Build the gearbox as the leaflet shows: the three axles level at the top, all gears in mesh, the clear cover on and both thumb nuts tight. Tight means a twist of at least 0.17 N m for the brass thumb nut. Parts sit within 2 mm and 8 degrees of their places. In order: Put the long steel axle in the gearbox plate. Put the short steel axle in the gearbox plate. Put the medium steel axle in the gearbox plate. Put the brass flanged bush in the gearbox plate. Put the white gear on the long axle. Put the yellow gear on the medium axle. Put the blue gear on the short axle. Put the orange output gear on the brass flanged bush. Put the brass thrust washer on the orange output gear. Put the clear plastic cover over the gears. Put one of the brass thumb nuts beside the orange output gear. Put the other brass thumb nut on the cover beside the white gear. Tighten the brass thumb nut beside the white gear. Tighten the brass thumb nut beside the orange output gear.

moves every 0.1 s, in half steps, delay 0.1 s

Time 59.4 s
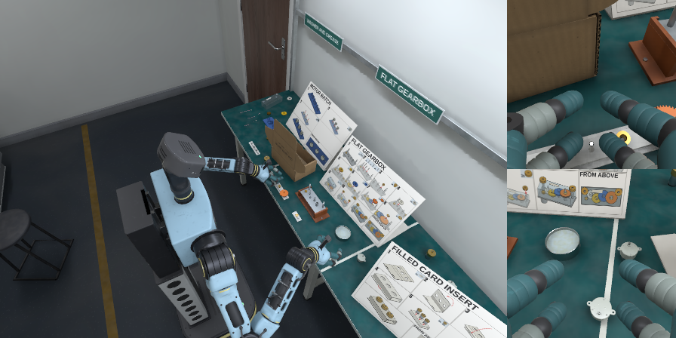C550 R559776381565560546557500418040t519472631i519528631m481528631r481472631e479770300 L514803490580559514517500401012t519514631i519486631m481486631r481514631e396778500

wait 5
L499498498
hold
hold
hold
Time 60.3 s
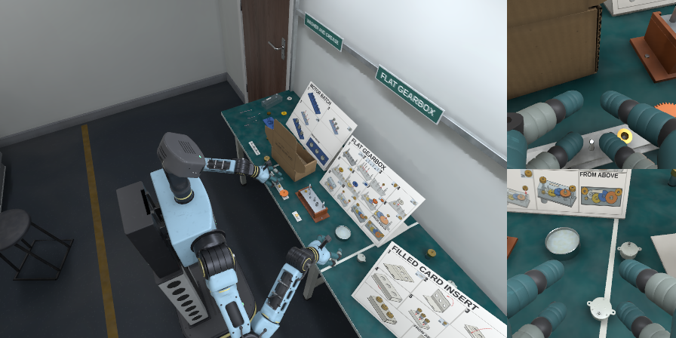C550 R559776381565560546557500418040t519472631i519528631m481528631r481472631e479770300 L514804490580559514517500401012t519514631i519486631m481486631r481514631e396779500

Lt500496500i500504500m500505500r500496500
L496500499
Lt500496500r500496500
Lt500496500i500504500m500505500r500496500
Lt500496500i500504500m500505500r500496500
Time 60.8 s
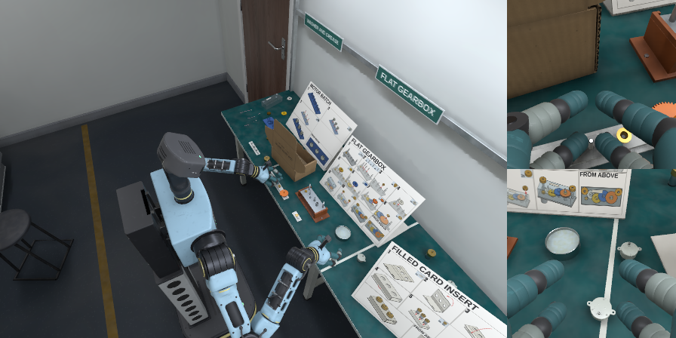C550 R559776381565560546557500418040t519472631i519528631m481528631r481472631e479770300 L514804490580559514517500401004t519510631i519490631m481490631r481510631e396779500

Lt500496500i500504500r500496500
Lt500496500i500504500m500499500r500501500
Lt500500499i500501499m500503498r500497498
L500498500t500500499i500501499
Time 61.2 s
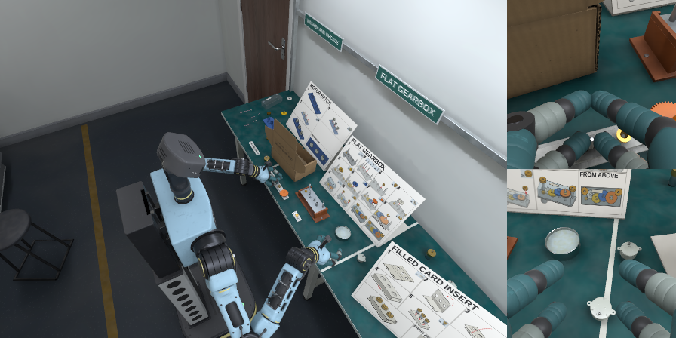C550 R559776381565560546557500418040t519472631i519528631m481528631r481472631e479770300 L514804490580559514517500401000t519506631i519493631m481491632r481510632e396779500

L500494500t500499500i500503499m500505499r500495499
L497488499t500498500
L497478499
L497466497
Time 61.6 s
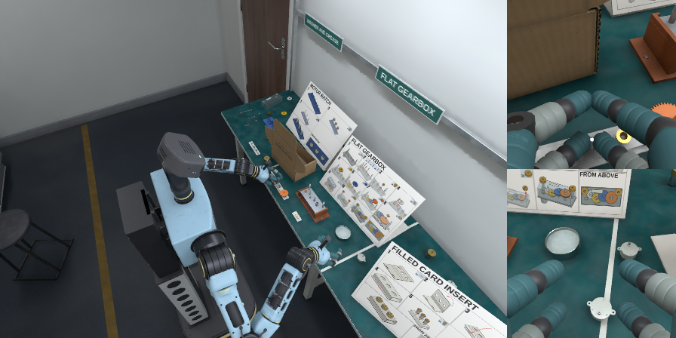C550 R559776381565560546557500418040t519472631i519528631m481528631r481472631e479770300 L514803490580559514517500401000t519507631i519493631m481492632r481509632e396779500

L493448490e508490512
L490430474502498499500i500502499e516494510
L500412446500494500500e546512494
L518404417500490500500e587532470
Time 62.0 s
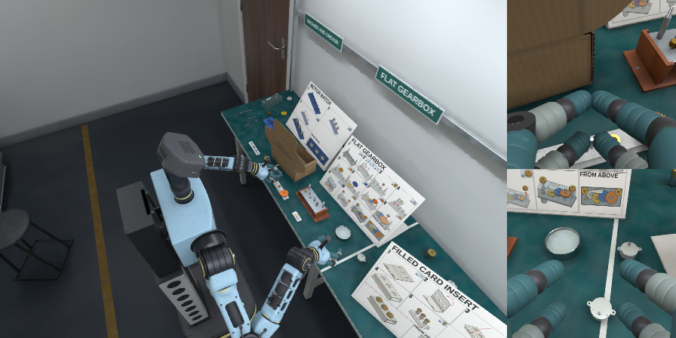C550 R559776381566560546557500418040t519472631i519528631m481528631r481472631e479770300 L513795488580559514518500402000t519507631i519493631m481492632r481509632e397777501

L550408398500488500500e634544445
L578420389500486500500e663540426
L606440391500486500500e676524413
L623460398499486498500e670504407
